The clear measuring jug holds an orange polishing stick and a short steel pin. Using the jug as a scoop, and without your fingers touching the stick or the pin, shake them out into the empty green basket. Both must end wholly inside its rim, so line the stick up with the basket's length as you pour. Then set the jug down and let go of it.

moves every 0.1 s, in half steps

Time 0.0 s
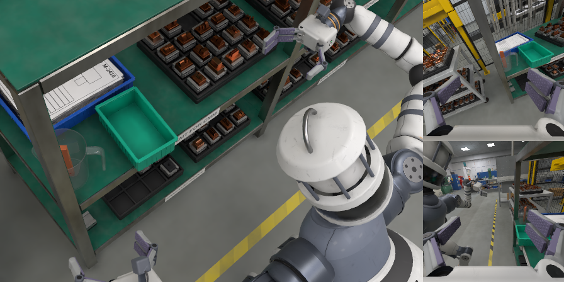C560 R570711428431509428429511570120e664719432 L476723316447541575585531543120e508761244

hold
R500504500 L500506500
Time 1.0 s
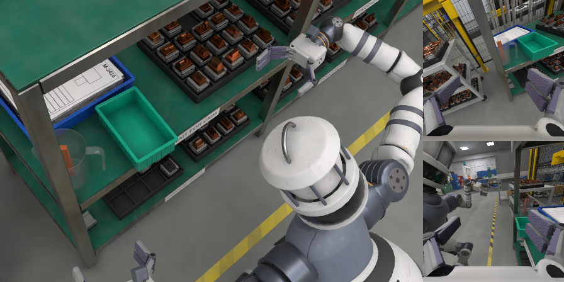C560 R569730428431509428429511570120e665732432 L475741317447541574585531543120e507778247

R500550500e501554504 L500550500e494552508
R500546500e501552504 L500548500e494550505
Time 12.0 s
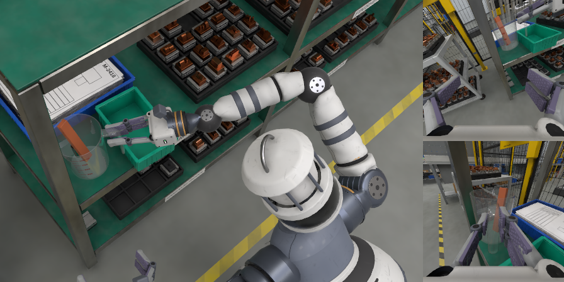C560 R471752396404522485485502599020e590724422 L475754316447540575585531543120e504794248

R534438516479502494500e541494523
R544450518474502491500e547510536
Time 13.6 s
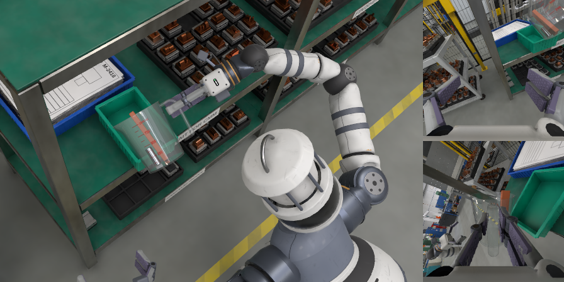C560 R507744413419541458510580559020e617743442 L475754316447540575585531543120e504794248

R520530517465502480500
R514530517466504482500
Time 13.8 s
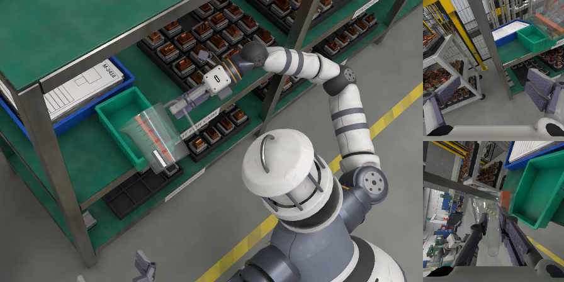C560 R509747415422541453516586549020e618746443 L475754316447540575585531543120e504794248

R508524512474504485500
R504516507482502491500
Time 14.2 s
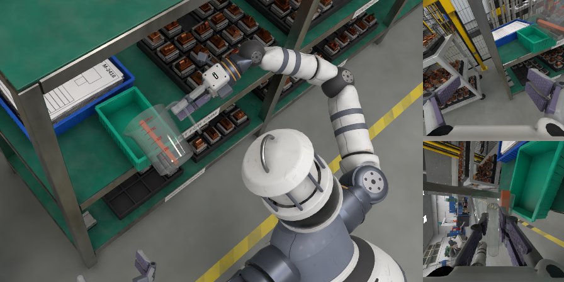C560 R510751416424541449523590538020e618748443 L475754316447540575585531543120e504794248

R500500500497500500500
hold
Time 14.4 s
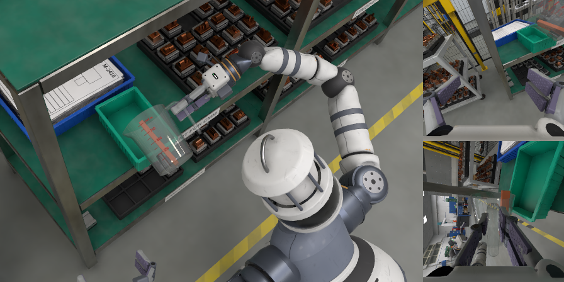C560 R510751416424541449524589538020e617748443 L475754316447540575585531543120e504794248

hold
R497512515489502496500
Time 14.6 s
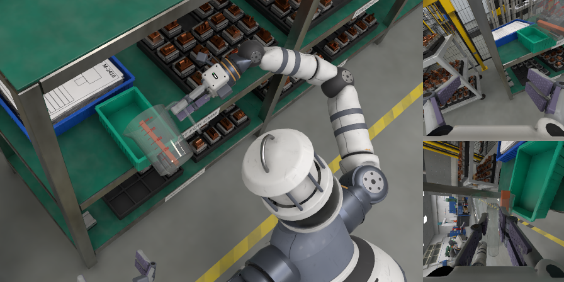C560 R510751416425541449524590538020e617748443 L475754316447540575585531543120e504794248

R495528531481504493500
R489532536473504486500
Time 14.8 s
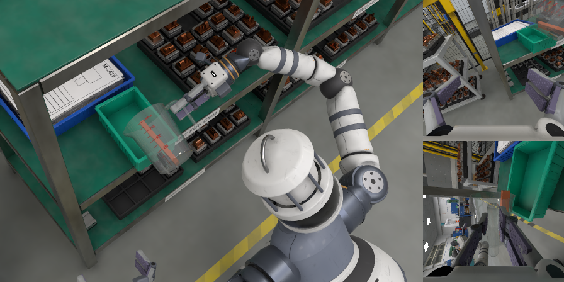C560 R509754419426541447527591532020e616751444 L475754316447540575585531543120e504794248

R485526529470504481500
R482518526469502479500
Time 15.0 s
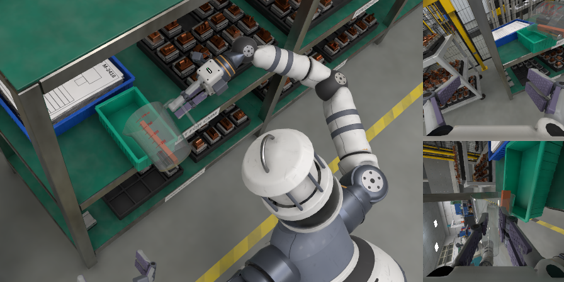C560 R508756422428540443533592523020e613752443 L475754316447540575585531543120e504794248

R484516524470502481500
R484514521473502484500
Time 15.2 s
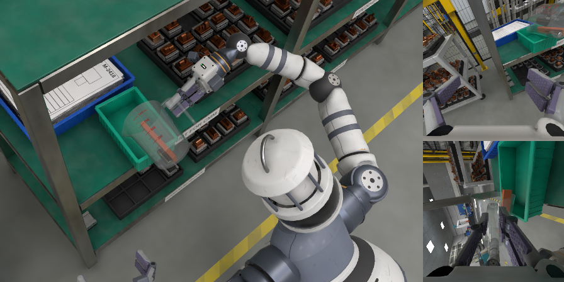C560 R506758425431539439540591514020e609753442 L475754316447540575585531543120e504794248

R486512517478502487500
R489510515482502489500
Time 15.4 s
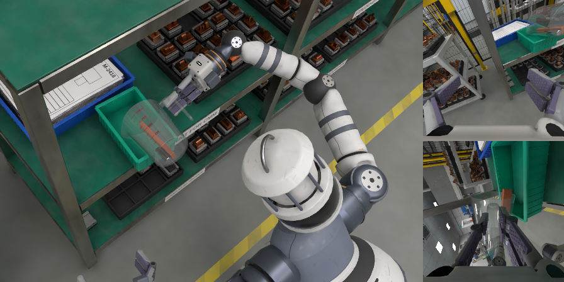C560 R505760427433538437545589507020e606754441 L475754316447540574585531543120e504794248

R490508513484502490500
R490508513484502490500
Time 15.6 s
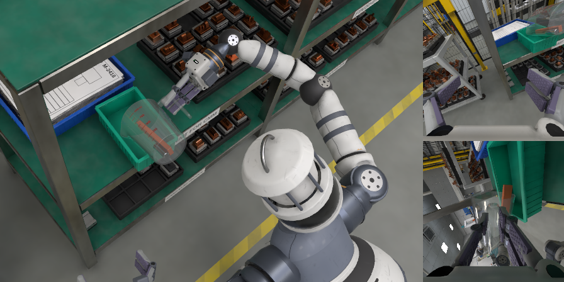C560 R504761428434538435548588502020e603754441 L475754316447540575585531543120e504794248

R491510511485500492500e468516490
R492510512485500492500e467520489
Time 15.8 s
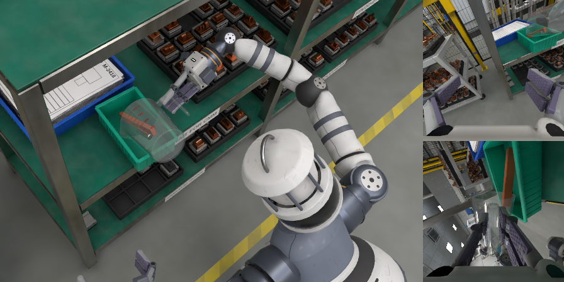C560 R503762429435537433551586498020e600755439 L475754316447540575585531543120e504794248

R492508509485500492500e471514488
R502496496e493508498
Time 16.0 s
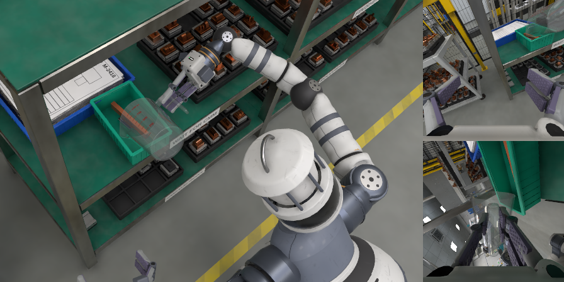C560 R502762430437535431554584493020e597757438 L475754316447540575585531543120e504794248

R513482478496502498500e520504512
R522470471e534498518
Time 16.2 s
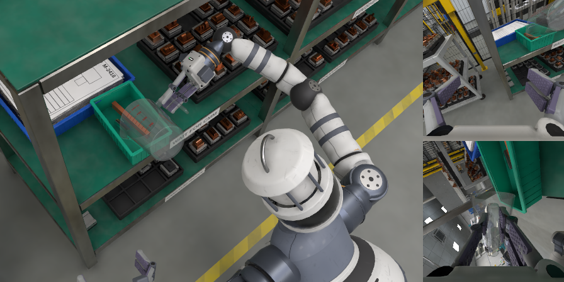C560 R503761429436535431555583492020e599757439 L475754316447540575585531543120e504794248

R521470472
R514482483
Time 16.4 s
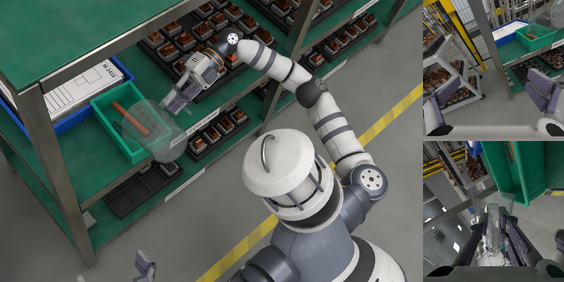C560 R505758426436535432555583492020e602757440 L475754316447540575585531543120e504794248

hold
hold
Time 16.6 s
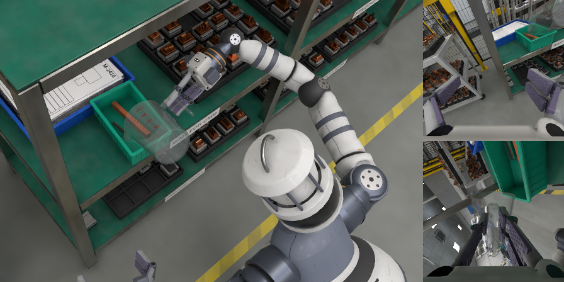C560 R506757425436535431554584492020e603757441 L475754316447540575585531543120e504794248

hold
hold
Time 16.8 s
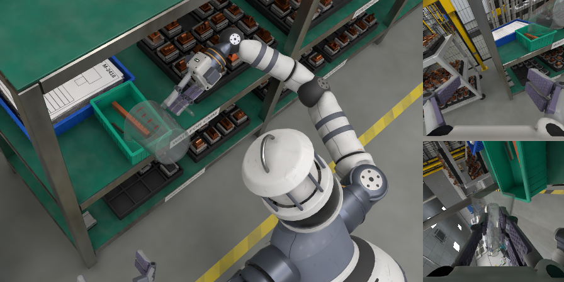C560 R506757425436535431554584492020e603757441 L475754316447540575585531543120e504794248

hold
R500500500499498498500
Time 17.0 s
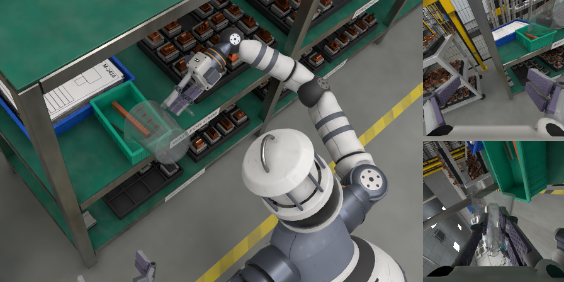C560 R506757425436535431554584492020e603757441 L475754316447540575585531543120e504794248

hold
R502496496503500503500
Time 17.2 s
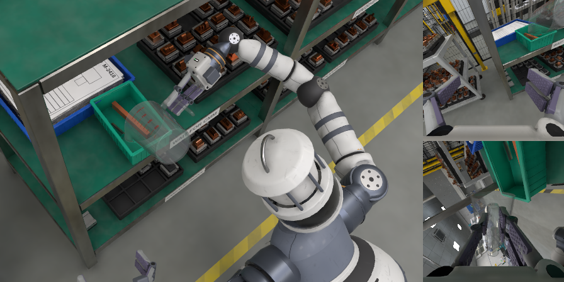C560 R506757425437535430555583492020e602756440 L475754316447540575585531543120e504794248

R507492486509504508500
R513486478517504514500
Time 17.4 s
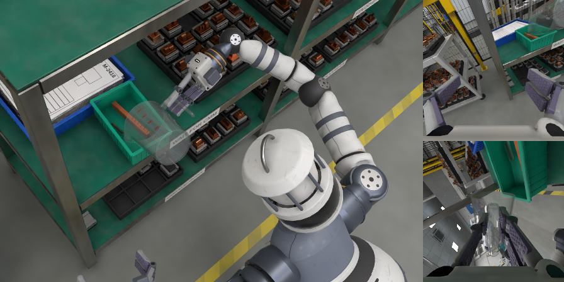C560 R507757424436536432553584494020e605756441 L475754316447540575585531543120e504794248

R518486472524502519500
R522486471529500522500
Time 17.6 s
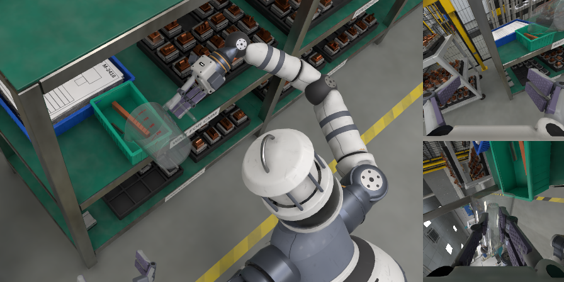C560 R508755421432537437548588501020e609756443 L475754316447540575585531543120e504794248

R524490469532498522500
R524490469532498522500
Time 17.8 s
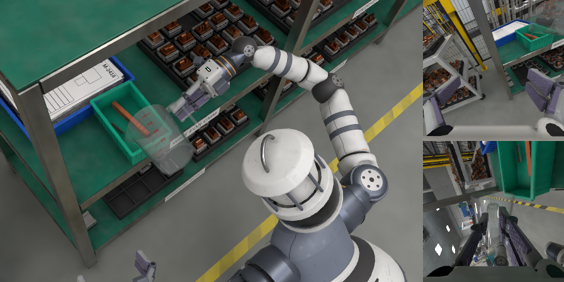C560 R510754418429539441541591511020e614755444 L475754316447540575585531543120e504794248

R522490468532498522500
R521480472531498524500
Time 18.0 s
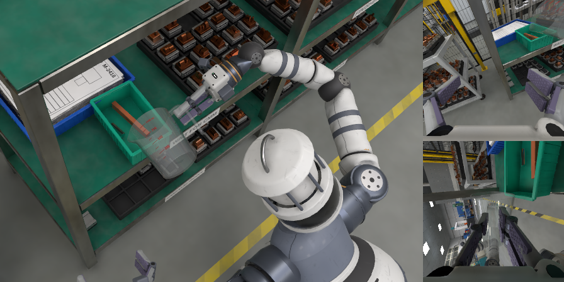C560 R513753415426540446534592522020e618754444 L475754316447540575585531543120e504794248

R519464473531498524500
R512456477531498524500
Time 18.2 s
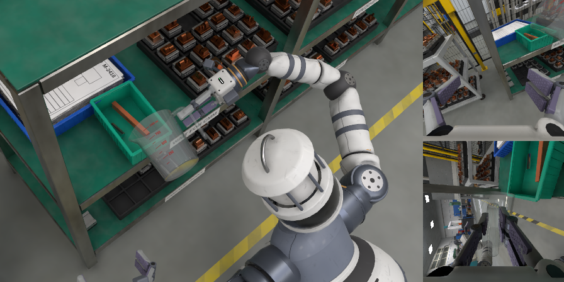C560 R514750412423540450526591532020e621752445 L475754316447540575585531543120e504794248

R502460480532498522500
R488468486534498524500
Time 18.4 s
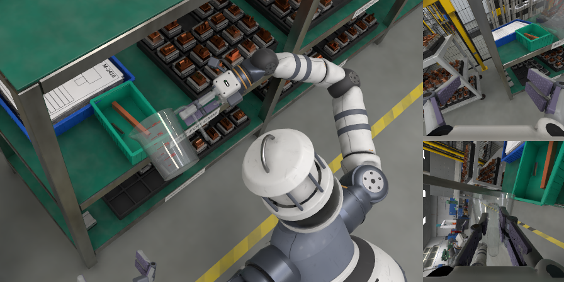C560 R515746410420539454519588543020e623750444 L475754316447540575585531543120e504794248

R478472487532500525500
R469476485531500524500
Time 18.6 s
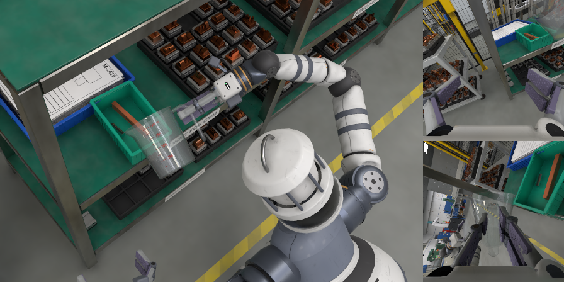C560 R513744409417538459512584553020e622748444 L475754316447540575585531543120e504794248

R460478484532500522500
R454482484534502521500
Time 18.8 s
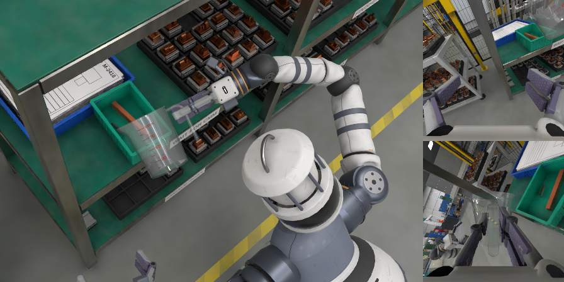C560 R509741407414536463506578562020e619746443 L475754316447540575585531543120e504794248

R452482483534504521500
R448486482534504521500
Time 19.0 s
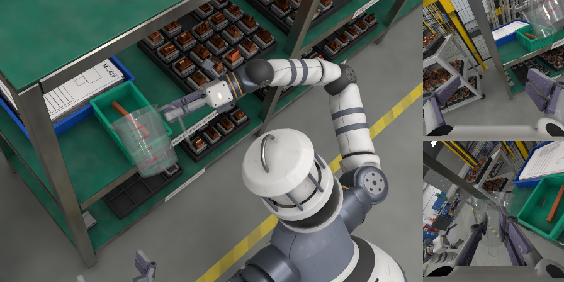C560 R504740406411534468501570571020e616743442 L475754316447540574585531543120e504794248

R445490481535506520500
R442494481534506518500e453480482
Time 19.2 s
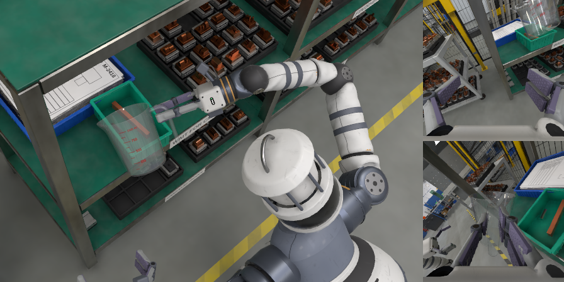C560 R499739404409531474498561579020e612740440 L475754316447540574585531543120e504794248

R439496478534508518500e443496483
R435502479534510518500e436506481
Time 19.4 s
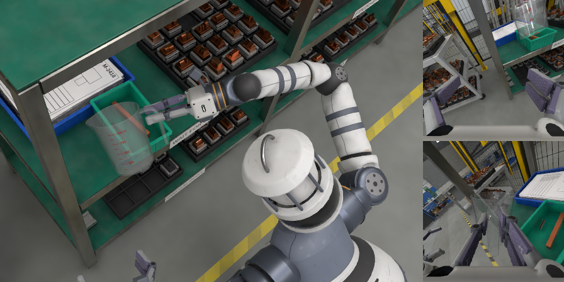C560 R492738402406529480497550586020e607739438 L475754316447540574585531543120e504794248

R434504478535510520500e434510478
R432512479534512518500
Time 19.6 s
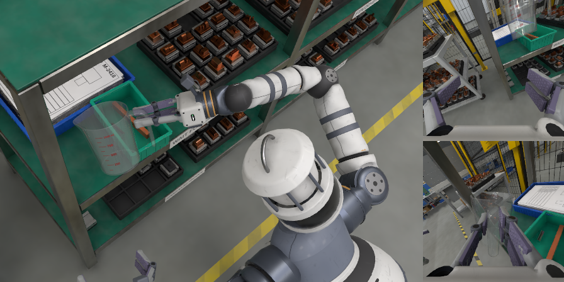C560 R486739399404525486497539592020e600740436 L475754316447541574585531543120e504794248

R431512477532512520500
R428518477532514520500
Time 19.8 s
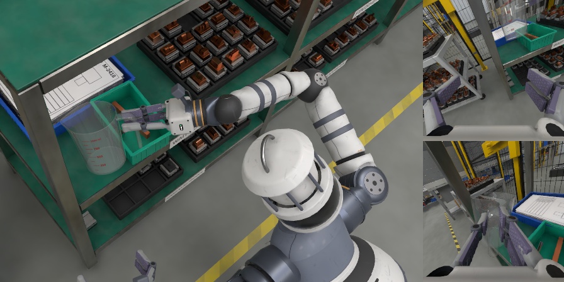C560 R479740397402520493499528596020e593741433 L475754316447541574585531543120e504793248

R425524477531516521500
R428540477530518519500
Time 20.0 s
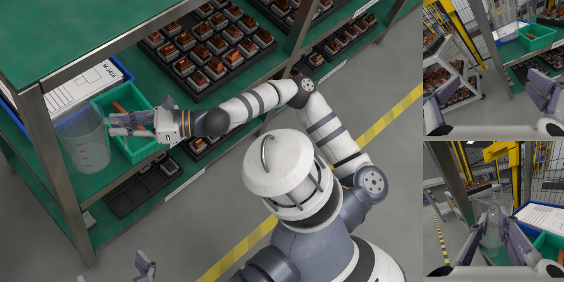C560 R472742395401513500502517599020e586745429 L475754316447541574585531543120e504793248

R432562476526518518500e429562453
R449584480519516513500e445566460
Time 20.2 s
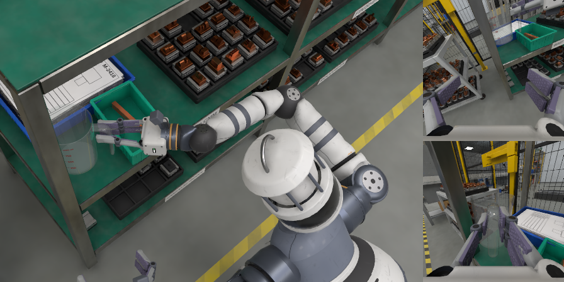C560 R465747392401507507508508599020e578751425 L475754316447541574585531543120e504793248

R473602486509512508500
R493600495
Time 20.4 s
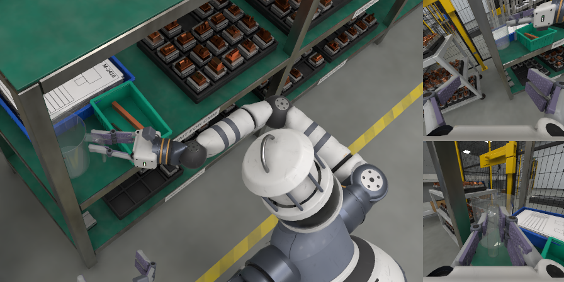C560 R461757391401503512512504599020e574758422 L475754316447541574585531543120e504794248

R502586499500502500500
R502560499
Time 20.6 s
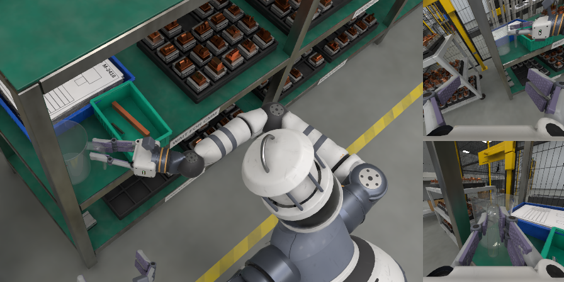C560 R461766390401503513513504599020e574764421 L475754316447540575585531543120e504794248

R500538500
R500520500
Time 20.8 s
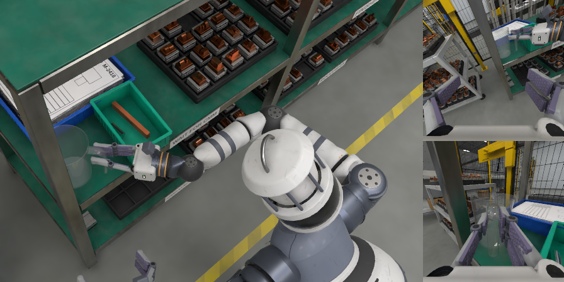C560 R461770390401503513513503599020e574767421 L475754316447540575585531543120e504794248

hold
hold
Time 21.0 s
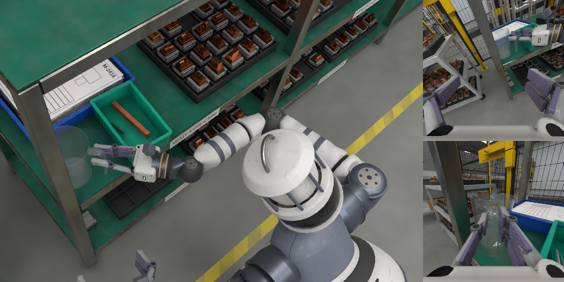C560 R461770390401502513513503599020e574768421 L475754316447540575585531543120e504794248

hold
R500500500500500500500
hold
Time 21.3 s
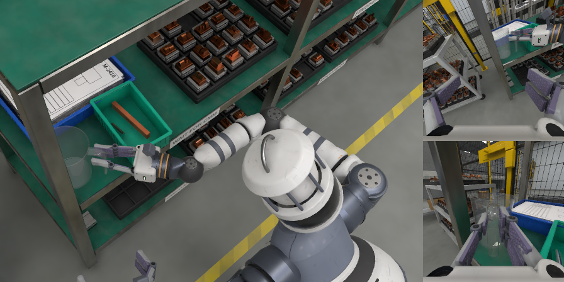C560 R461770390401502513513503599020e574768421 L475754316447540575585531543120e504794248

hold
hold
R500500500500500500534
